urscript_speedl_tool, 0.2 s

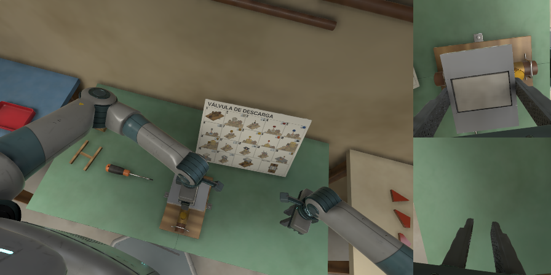R 378 889 133, 0 100 0, 48 0 88, 31. L 25 889 220, 0 100 0, -21 0 -98, 106. Base. Camera 1037, 9 89 45, 100 -10 0

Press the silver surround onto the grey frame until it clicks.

speedl(in_tool([0.000, 0.000, 0.000, 0.00, 0.00, 0.00]), a=5) # right
rq_move(194) # right
speedl(in_tool([-0.003, 0.006, 0.004, 0.00, 0.00, 0.00]), a=5) # left
rq_move(63) # left
set_base([0.000, 0.000, 0.00])
